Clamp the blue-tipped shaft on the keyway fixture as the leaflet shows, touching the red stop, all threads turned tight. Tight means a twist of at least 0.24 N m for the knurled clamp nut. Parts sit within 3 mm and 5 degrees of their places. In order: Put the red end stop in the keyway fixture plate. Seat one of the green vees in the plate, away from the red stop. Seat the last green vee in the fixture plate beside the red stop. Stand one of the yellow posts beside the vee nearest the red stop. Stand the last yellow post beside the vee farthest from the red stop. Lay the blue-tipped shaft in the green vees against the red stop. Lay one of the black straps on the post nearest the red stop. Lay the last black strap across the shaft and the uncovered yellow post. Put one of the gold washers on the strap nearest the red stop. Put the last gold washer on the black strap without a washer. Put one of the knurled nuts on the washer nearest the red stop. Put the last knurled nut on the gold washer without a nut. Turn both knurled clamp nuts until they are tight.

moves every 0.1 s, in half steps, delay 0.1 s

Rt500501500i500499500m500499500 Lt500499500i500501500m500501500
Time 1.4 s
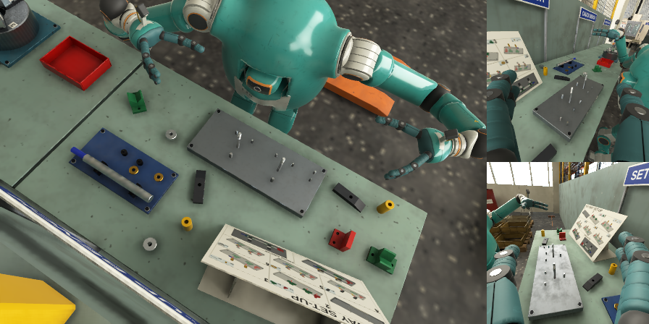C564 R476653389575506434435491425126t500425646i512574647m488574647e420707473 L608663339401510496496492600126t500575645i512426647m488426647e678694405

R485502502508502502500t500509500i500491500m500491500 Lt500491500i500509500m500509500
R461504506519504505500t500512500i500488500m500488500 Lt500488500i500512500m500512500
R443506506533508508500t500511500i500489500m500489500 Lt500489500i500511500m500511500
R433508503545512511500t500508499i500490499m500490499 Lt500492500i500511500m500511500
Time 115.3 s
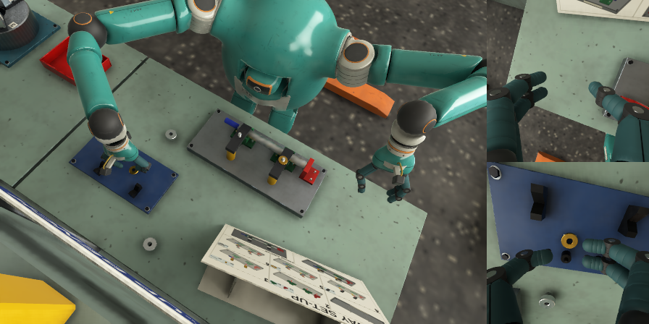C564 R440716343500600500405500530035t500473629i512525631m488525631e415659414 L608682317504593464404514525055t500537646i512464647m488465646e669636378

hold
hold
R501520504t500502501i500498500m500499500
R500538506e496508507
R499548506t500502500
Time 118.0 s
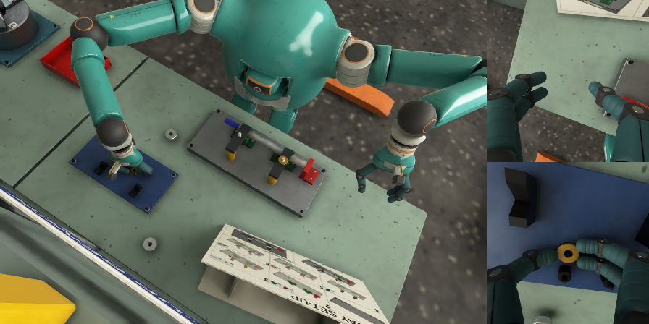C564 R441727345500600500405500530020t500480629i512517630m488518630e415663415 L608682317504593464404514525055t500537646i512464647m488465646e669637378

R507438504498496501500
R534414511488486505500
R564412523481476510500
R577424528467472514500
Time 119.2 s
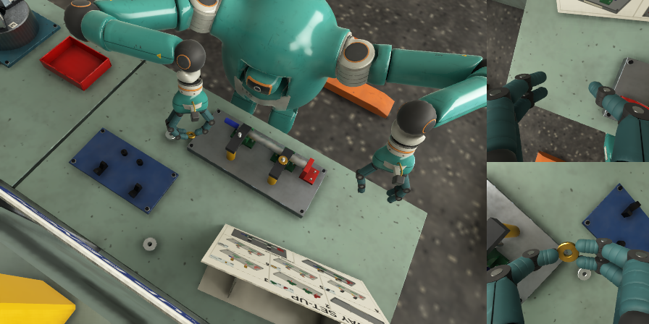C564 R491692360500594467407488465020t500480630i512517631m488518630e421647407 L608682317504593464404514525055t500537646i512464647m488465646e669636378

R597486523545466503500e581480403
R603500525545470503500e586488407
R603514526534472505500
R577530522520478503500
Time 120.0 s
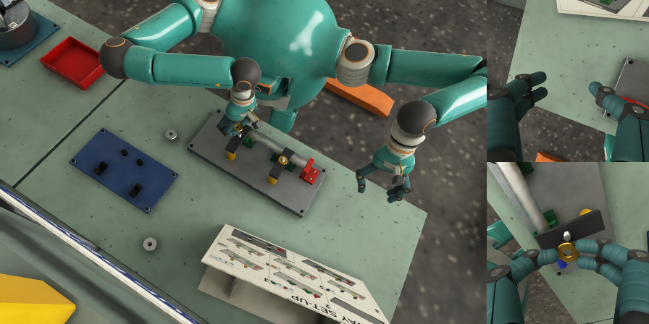C564 R518697369501600500422501437020t500480630i512517631m488518630e444647383 L608682317504593464404514525055t500537646i512464647m488465646e669636378

hold
R501500496
R503504495
R506506493
R506506493
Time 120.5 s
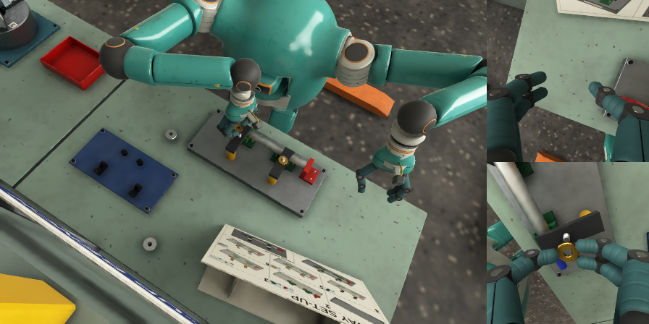C564 R519697368501600500422501437020t500480630i512517631m488518630e445648382 L608682317504593464404514525055t500537646i512464647m488465646e669636378

R506508493
R505508495
R503508497
R500510498
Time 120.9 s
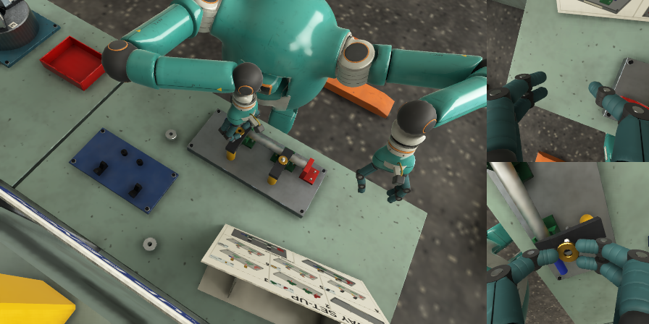C564 R520699367501600500422501437020t500480630i512517631m488518630e446649381 L608682317504593464404514525055t500537646i512464647m488465646e669636378

R500512500
R500510500
R502510500
R500510500
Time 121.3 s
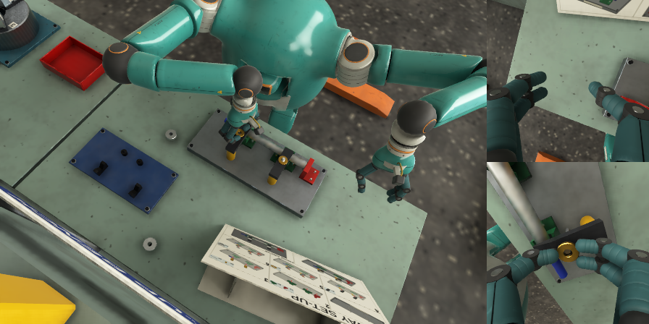C564 R520701367501600500422501437020t500480630i512517631m488518630e446650381 L608682317504593464404514525055t500537646i512464646m488465646e669636378

R500512500
R500512500
R500512500
R500512500
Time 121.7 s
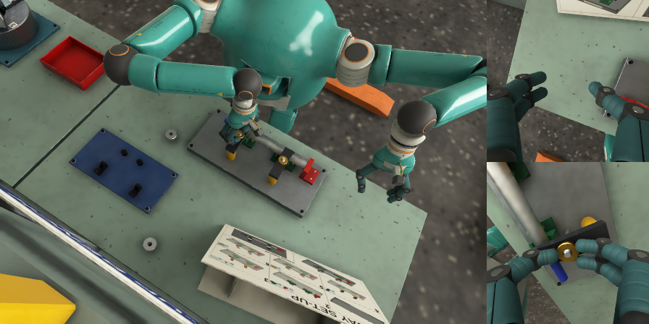C564 R520704367501600500422501437020t500480630i512517631m488518630e446652381 L608682317504593464404514525055t500537646i512464647m488465646e669636378

R500508500
R500500500
hold
hold
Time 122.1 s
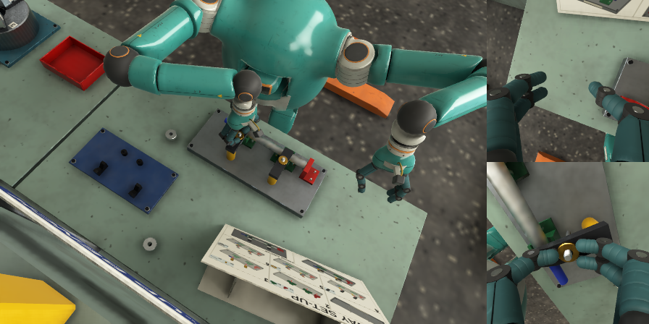C564 R520704367501600500422501437020t500481629i512517631m488518631e446652381 L608682317504593464404514525055t500537646i512464647m488465646e669636378

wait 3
Rt500503498i500496498
Rt500501499i500498499m500498499
Rt500499500i500501500m500501500
Rt500498500i500502500m500502500
Rt500497500i500504500m500504500
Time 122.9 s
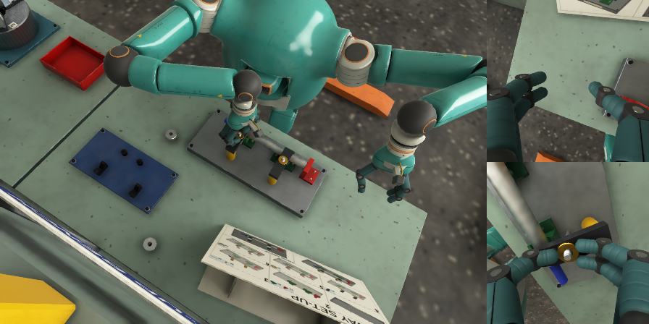C564 R520704367501600500422501437021t500480629i512518631m488518631e446652381 L608682317504593464404514525055t500537646i512464647m488465646e669636378

Rt500494500i500507500m500506500
Rt500493500i500508500m500508500
Rm500506500
Ri500504500
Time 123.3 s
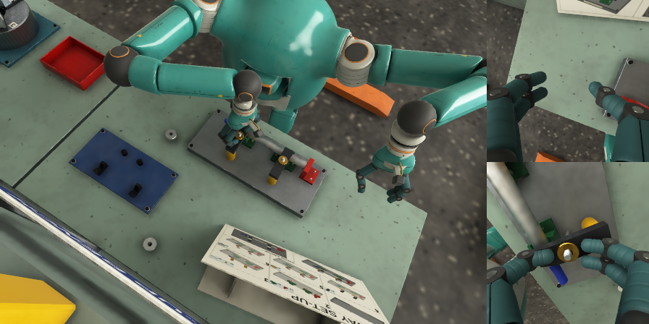C564 R520704367501600500422501437036t500473629i512525631m488526631e446652381 L608682317504593464404514525055t500537646i512464647m488465646e669636378

hold
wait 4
R500498500
R500482500
R500460498
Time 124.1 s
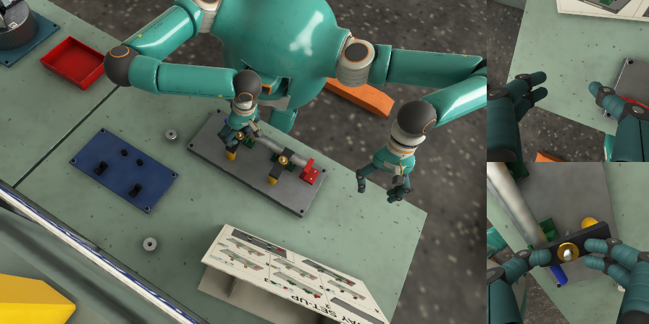C564 R520704367501600500422501437039t500472629i512527631m488527631e446651381 L608682317504593464404514525055t500537646i512464647m488465646e669636378

R500454500
R500458500
R498474500
hold
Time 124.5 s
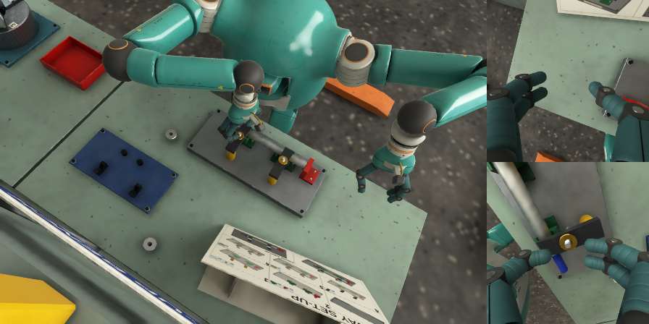C564 R520695367501600500422501437039t500472629i512527631m488527631e446646382 L608682317504593464404514525055t500537646i512464647m488465646e669636378

R500498500
hold
hold
Rt500497505i500504504m500504504
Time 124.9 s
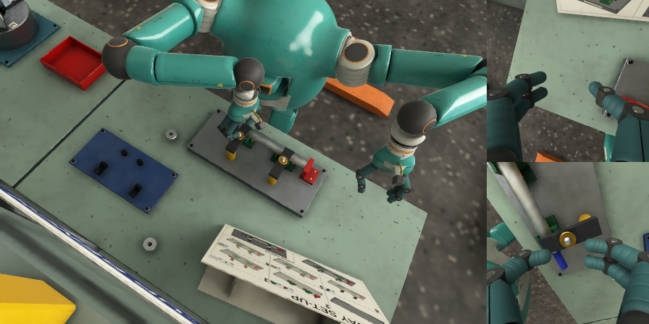C564 R520694367501600500422501437039t500472629i512527631m488527631e446646382 L608682317504593464404514525055t500537646i512464647m488465646e669636378

Rt500485513i500516512m500516512
Rt500469517i500533516m500533516
Rt500461512i500536512m500536512
Rt500472504i500530504m500530504
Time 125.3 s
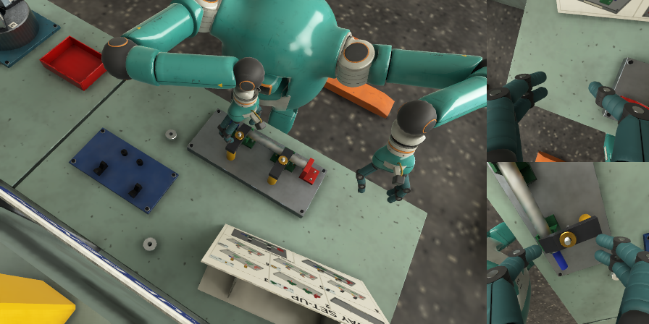C564 R520694367501600500422501437098t500443647i512558647m488557647e446646382 L608682317504593464404514525055t500537646i512464647m488465646e669636378

Rt500482499
Rt500492498i500507499m500507499
hold
R500498500t500502500i500498500m500498500
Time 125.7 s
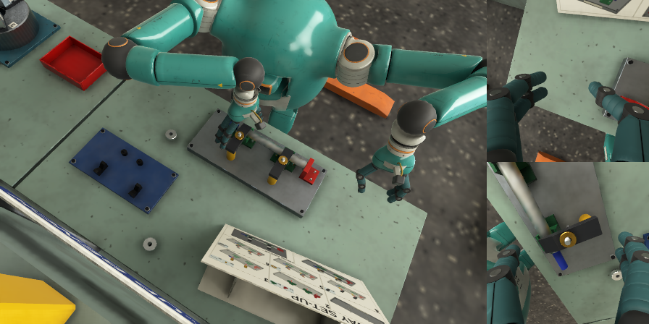C564 R520694367501600500422501437126t500425646i512574647m488574647e446646382 L608682317504593464404514525055t500537646i512464647m488465646e669636378

R498476500t500511500i500489500m500489500
R497448495500502500500t500512500i500488500m500488500
R478436472494510500500t500510499i500490499m500489499
R453442440486518498500t500507499i500490499m500490499
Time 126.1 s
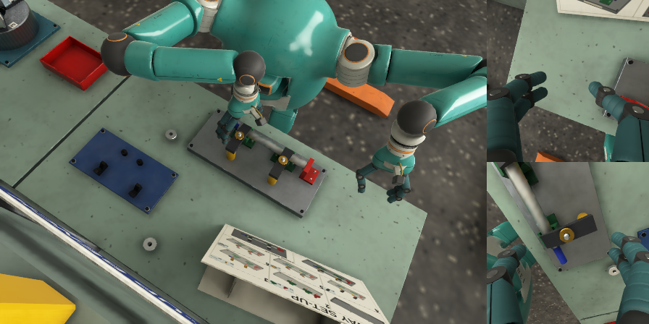C564 R518685364501600498420500440107t500437646i512561647m488561647e446642383 L608682317504593464404514525055t500537646i512464647m488465646e669636378

R434466419474526495500t500506500i500489500m500489500
R429488414463528492500t500506500i500488500m500488500
R431504414455530490500t500506500i500488500m500487500
R433510417455532490500t500507500i500488500m500489500
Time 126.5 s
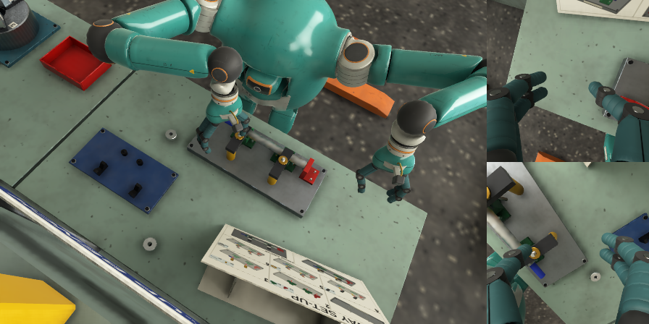C564 R504681346504596474410492458086t500445646i512548647m488547647e435642391 L608682317504593464404514525055t500537646i512464647m488465646e669636378

R431516414468536490500t500508500i500495500m500495500e463520532
R430522410484538490500t500509500i500495500m500496500
R429528405492538490500t500509500
R430534403496538491500t500499500
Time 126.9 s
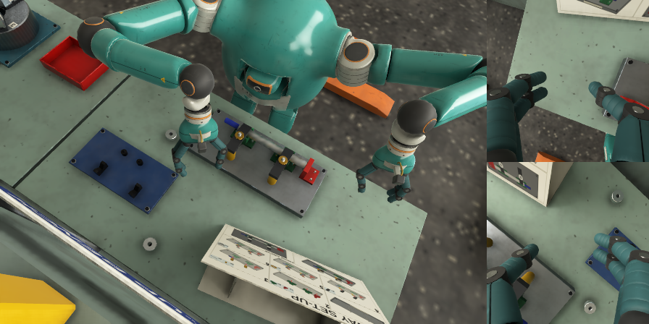C564 R489686326501591458401494485070t500454646i512541647m488541646e430647395 L608682317504593464404514525055t500537646i512464647m488465646e669636378

R430536403500540492500t500501500i500495500m500495500
R431540406506538491500t500503500i500499500m500499500
R438542414514534493500t500503500i500499500m500499500e539514461
R444542421519530497500t500501500i500502500m500502500
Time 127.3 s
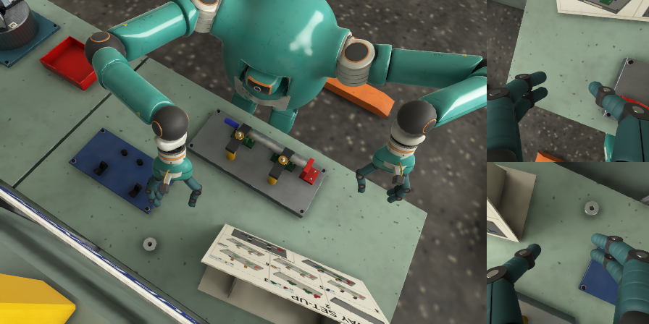C564 R474694306495593464401500512065t500456646i512538647m488539646e435653389 L608682317504593464404514525055t500537646i512464647m488465646e669636378

R451542427521528497500t500502500
R453552432515524498500
R456560437509522498500
R468560455502516499500
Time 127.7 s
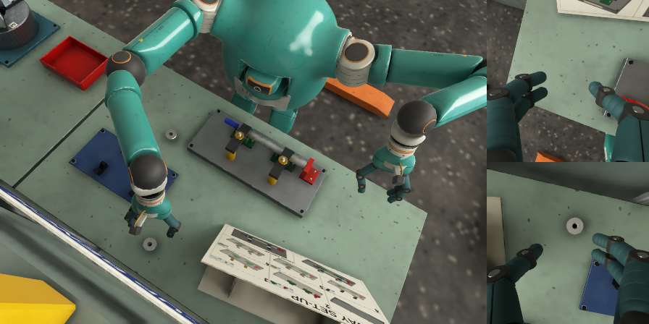C564 R463705292491597476405499531065t500458646i512540647m488540646e450657378 L608682317504593464404514525055t500537646i512464647m488465646e669636378

R484552473498510500500
R495532488498506500500
hold
hold
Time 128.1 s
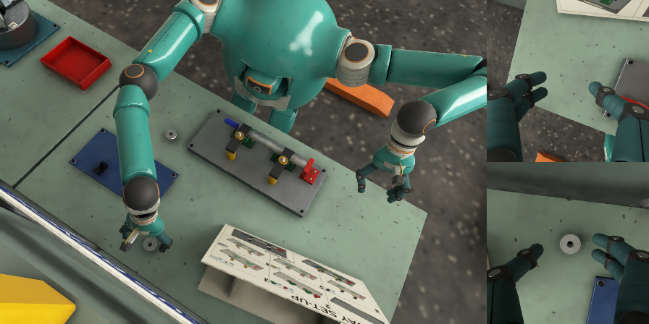C564 R460712288491597476407500536065t500458646i512540647m488540646e454661376 L608682317504593464404514525055t500537646i512464647m488465646e669636378

hold
hold
hold
R497522503t500505500i500495500m500495500
R494546507
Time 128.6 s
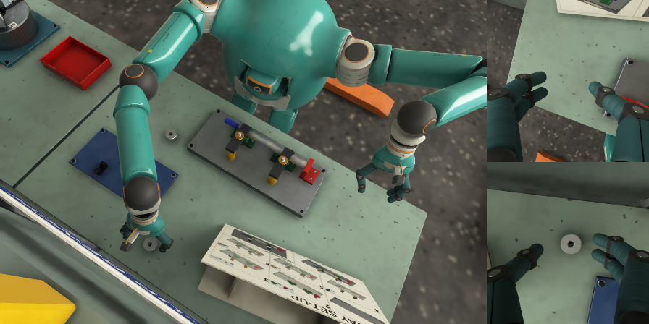C564 R460713288491597476407500536063t500459646i512539647m488539647e453661376 L608682317504593464404514525055t500537646i512464647m488465646e669636378

R495554505t500505500i500495500m500495500
R498544500t500505500i500495500m500495500
R500526500t500505500i500495500m500495500
Rt500505500i500495500m500495500
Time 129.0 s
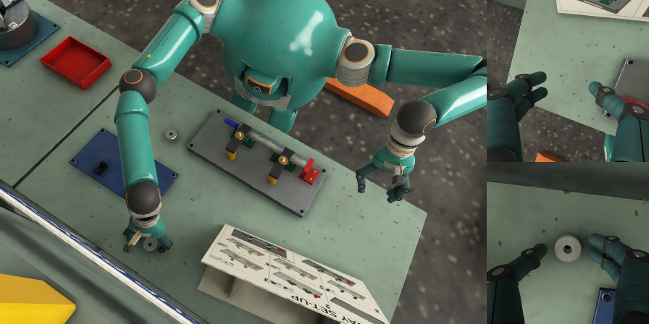C564 R460723289491597476407500536051t500465646i512533647m488533647e452667377 L608682317504593464404514525055t500537646i512464647m488465646e669636378

Rt500506500i500495500m500495500
Rt500506500i500495500m500495500
Rt500506500i500495500m500495500
Rt500506500i500495500m500495500
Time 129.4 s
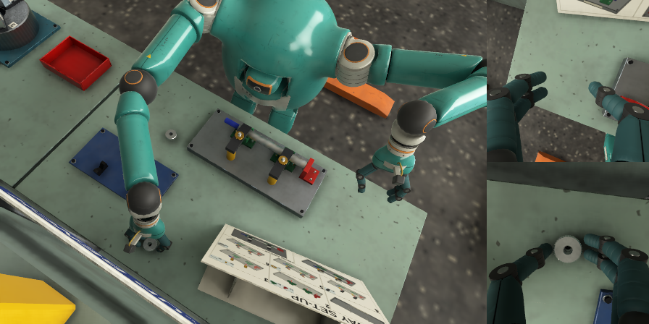C564 R460723289491597476407500536038t500472646i512527647m488528647e452667377 L608682317504593464404514525055t500537646i512464647m488465646e669636378

Rt500506500i500495500m500495500
Rt500501500i500495500m500495500
Ri500495500m500495500
Rt500503499i500499500m500499500
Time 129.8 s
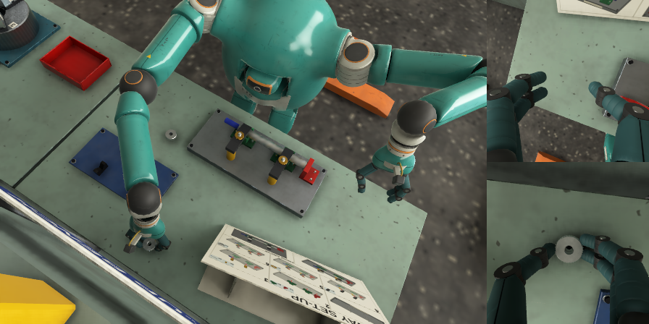C564 R460722289491597476407500536032t500475646i512523647m488523647e452667377 L608682317504593464404514525055t500537646i512464647m488465646e669636378

Rt500517494i500491497m500491497
Rt500530487i500482493m500482493
Rt500536481i500474489m500474489
Rt500533483m500473489
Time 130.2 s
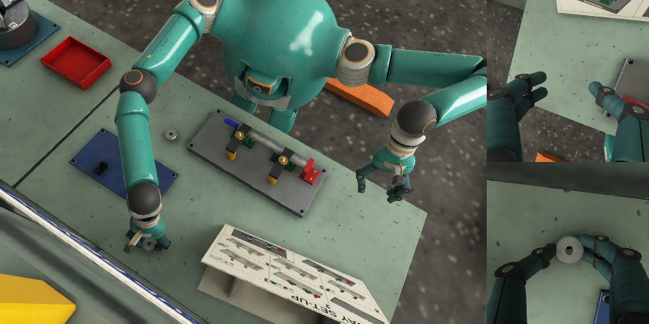C564 R460723289491597476407500536027t500479645i512522646m488523647e452667377 L608682317504593464404514525055t500537646i512464647m488465646e669636378

R500496500t500530485i500475490m500474489
R502472500500498500500t500527487i500477491m500476490e498478501
R507444504500496500500
R528422520498490501500t500529486i500476490m500474490
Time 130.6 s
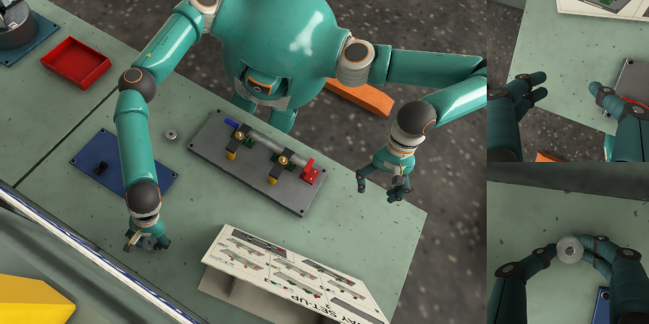C564 R460717289491597476406500535026t500479645i512522646m488523647e451663377 L608682317504593464404514525055t500537646i512464647m488465646e669636378

R554420539496484501500t500531485i500475490m500473489
R571426553489478501500t500532484i500474489m500472489
R582438560484474500500m500472488
R586450566477470502500e451480537
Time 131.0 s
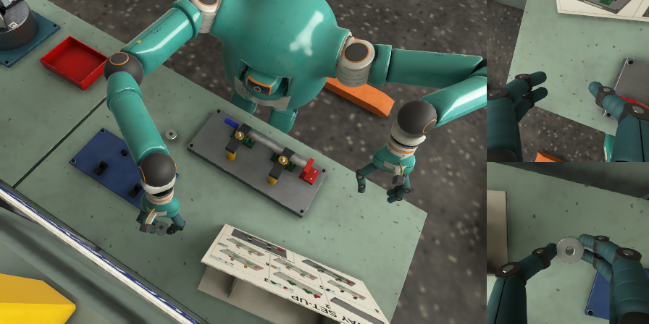C564 R474702299494594467402501520026t500479645i512522646m488523647e441657383 L608682317504593464404514525055t500537646i512464647m488465646e669636378

R588456566475468502500e460480533
R590460567485466502500e478480521
R595462566497466505500e501478502
R593468563502466507500e517476490
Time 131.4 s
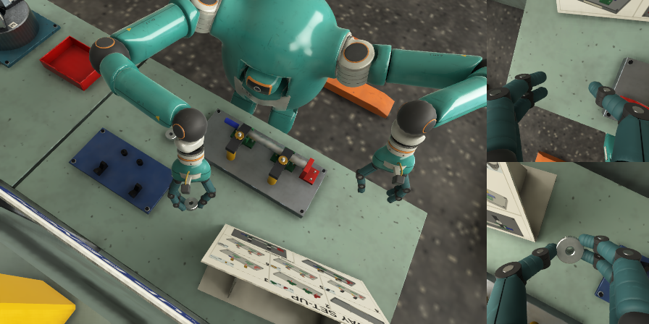C564 R494693314501590456400499496026t500479645i512522646m488523646e437652388 L608682317504593464404514525055t500537646i512464647m488465646e669636378

R595470564503464505500e522480485
R595472566503464505500e527480482
R594476568505464505500e537476478
R595478566513466505500
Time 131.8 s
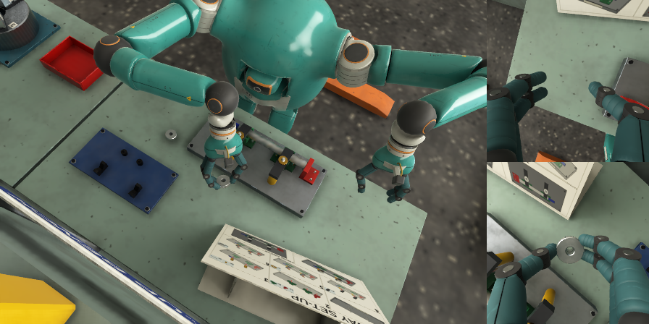C564 R514687328508591459405495470026t500479645i512522646m488523646e443647384 L608682317504593464404514525055t500537646i512464647m488465646e669636378

R595484564523466506500
R598490562525468506500
R597496564523470506500
R593506563517474504500
